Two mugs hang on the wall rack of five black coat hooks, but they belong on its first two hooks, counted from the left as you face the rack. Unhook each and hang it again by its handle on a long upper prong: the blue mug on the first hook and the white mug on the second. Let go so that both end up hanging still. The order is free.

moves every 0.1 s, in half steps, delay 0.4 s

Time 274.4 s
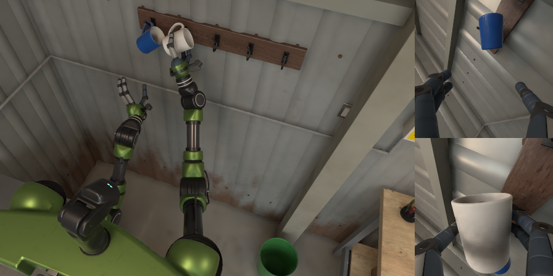C555 R481702504487463592548579539068t500459645i512544647m488543646e499776382 L434745487484454587554570546112t500566645i512436647m488437647e411817371

R505530511515500495500
R504528509519500494500
R501524506519500494500
R502518504517500495500
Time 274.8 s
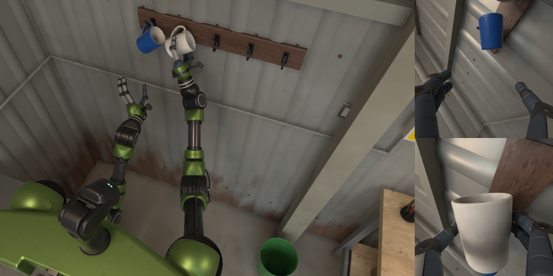C555 R482708508486461591549577541068t500459645i512544647m488543646e500774383 L434745487484454587554570546112t500566645i512436647m488437647e411817371

R502512499512500497500
hold
hold
hold
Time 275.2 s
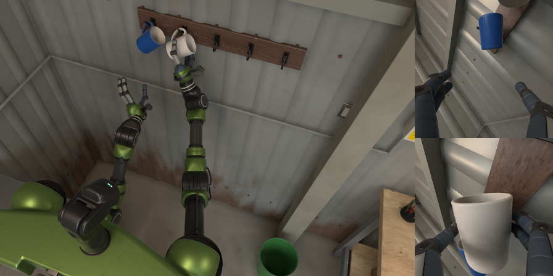C555 R483713510485451586552570549067t500460645i512543647m488543646e501769385 L434745487484454587554570546112t500566645i512436647m488437647e411817371

hold
Rt500514499i500486499m500487499
R499500494t500499500i500500501m500500501
Rt500499500i500501500m500501500
Rt500498500i500502500m500502500
Rt500497500i500503500m500503500
